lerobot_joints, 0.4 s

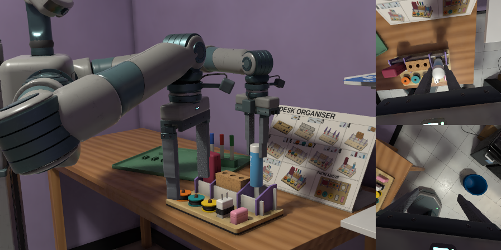R joints 88 93 -68 132 -76 105 -100, 349 -480 972, 0 0 -100, -63 -78 0, 128. L joints 97 -2 -94 69 99 -90 98, 632 -117 916, -1 2 -100, 45 -89 -2, 37. Torso joints 610. Base. Camera 158 -1353 1269, 21 96 -20, 97 -22 -4
{"right_j1.pos": 88.1, "right_j2.pos": 92.6, "right_j3.pos": -67.5, "right_j4.pos": 132.3, "right_j5.pos": -76.1, "right_j6.pos": 104.9, "right_j7.pos": -99.6, "right_grip.pos": 100, "left_j1.pos": 97.4, "left_j2.pos": -2.5, "left_j3.pos": -93.7, "left_j4.pos": 69.2, "left_j5.pos": 98.5, "left_j6.pos": -90.1, "left_j7.pos": 98.0, "left_grip.pos": 29, "t1.pos": 609.9, "forward.pos": 0.0, "left.pos": 0.0, "turn_left.pos": 0.0}

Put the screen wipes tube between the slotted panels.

{"right_j1.pos": 88.1, "right_j2.pos": 92.5, "right_j3.pos": -67.5, "right_j4.pos": 132.4, "right_j5.pos": -76.1, "right_j6.pos": 104.9, "right_j7.pos": -99.5, "right_grip.pos": 100, "left_j1.pos": 92.7, "left_j2.pos": -8.8, "left_j3.pos": -97.2, "left_j4.pos": 58.8, "left_j5.pos": 96.7, "left_j6.pos": -92.4, "left_j7.pos": 93.8, "left_grip.pos": 20, "t1.pos": 610.0, "forward.pos": 0.0, "left.pos": 0.1, "turn_left.pos": 0.0}
